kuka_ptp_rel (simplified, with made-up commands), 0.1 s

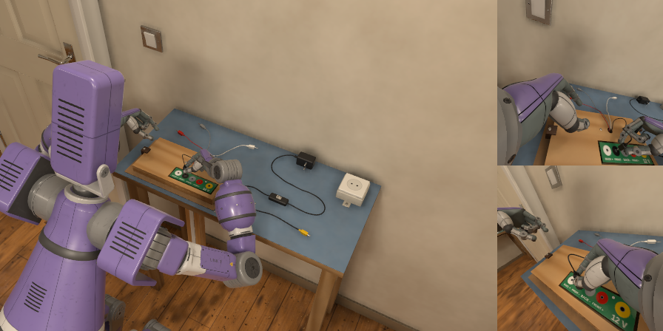R joints 64 35 -27 116 72 -68 42, 485 -23 72, -26 69 -68, 93 36 0, 0, tips 15 38 124, 16 59 125, 6 45 63, -10 43 56. L joints 60 46 -13 133 52 -75 81, 511 126 146, 21 -74 -64, -96 -27 0, 19, tips 15 -23 124, 15 -70 126, 6 -44 74, -10 -41 66. Torso joints 350. Base. Camera -382 -677 1202, 62 31 -72, 47 -88 3

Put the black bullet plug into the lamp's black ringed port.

R: PTP_REL {A1 -0.39, A2 0.02, A3 -0.07, A4 -0.02, A5 -0.15, A6 0.29, A7 -0.26}
L: GRIP(19.4)
